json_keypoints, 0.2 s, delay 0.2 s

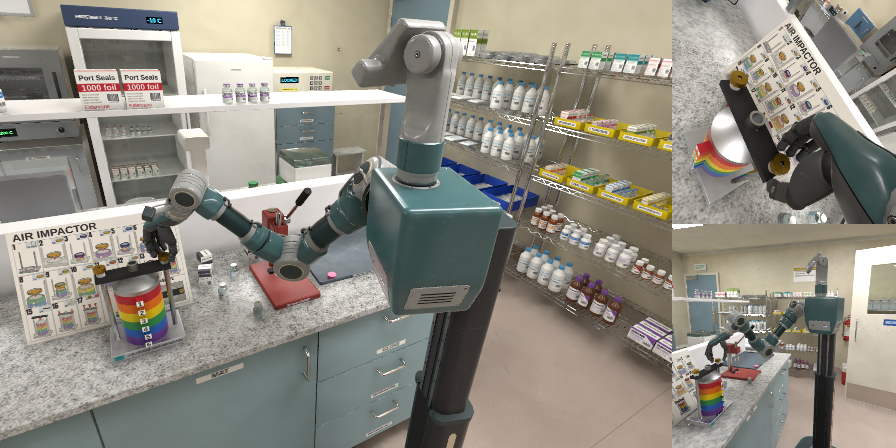R 575 -316 252, -1 1 -100, 82 -58 -1, 38, tips 15 20 124, 22 74 126, 4 73 125, -12 74 122, -27 75 109. Base. Camera 302 597 789, -17 -88 -45, -99 16 5
{"arm": {"points": [575.5, -317.0, 371.8, 551.0, -299.2, 252.1, 598.5, -332.7, 251.5], "thumb": [14.9, 20.4, 124.2], "index": [21.6, 73.7, 125.8], "middle": [4.2, 73.3, 125.2], "ring": [-12.4, 73.8, 121.6], "little": [-27.2, 75.5, 109.4]}, "base": [0.0, 0.0, 0.000]}

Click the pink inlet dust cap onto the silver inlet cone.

{"arm": {"points": [539.6, -329.5, 387.3, 509.4, -313.8, 267.7, 567.9, -343.2, 267.0], "thumb": [14.9, 16.9, 124.2], "index": [20.6, 76.7, 124.8], "middle": [4.2, 76.8, 125.2], "ring": [-12.4, 77.2, 121.6], "little": [-27.2, 79.4, 109.4]}, "base": [-0.2, -0.2, 0.000]}
